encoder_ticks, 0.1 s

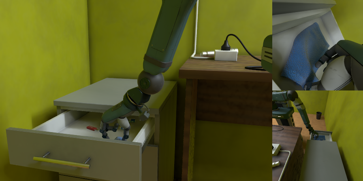R joints -76 69 91 -22 -26, 209 591 32, 29 5 -96, -11 99 2, 25, tips 15 19 124, 15 75 125, 7 43 73. Torso joints 476. Camera -507 321 361, 94 26 -22, 27 -96 0
1184,2834,3087,1803,1751,25,15,19,124,15,75,125,7,43,73,476

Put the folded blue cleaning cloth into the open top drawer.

1184,2833,3089,1802,1751,25,15,18,125,15,74,125,7,43,74,476
